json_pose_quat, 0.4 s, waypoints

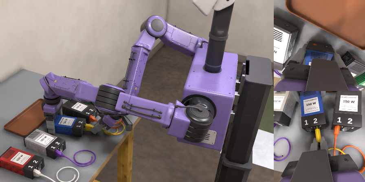R 484 94 21, 64 8 -76, 12 -99 0, 12. L 657 121 21, 0 0 -100, 12 -99 0, 79. Camera 36 1143 964, 21 -81 -55, -96 -28 4
{"right": {"position": [0.484, 0.094, 0.021], "rotation": [0.019, -0.937, -0.057, -0.344], "gripper": 0.012}, "left": {"position": [0.657, 0.121, 0.021], "rotation": [0.002, -0.998, -0.058, -0.001], "gripper": 0.079}}

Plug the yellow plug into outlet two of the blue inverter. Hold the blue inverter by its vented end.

{"right": {"position": [0.502, 0.097, 0.021], "rotation": [0.021, -0.940, -0.055, -0.337], "gripper": 0.000}, "left": {"position": [0.657, 0.121, 0.020], "rotation": [0.002, -0.998, -0.058, 0.001], "gripper": 0.069}}
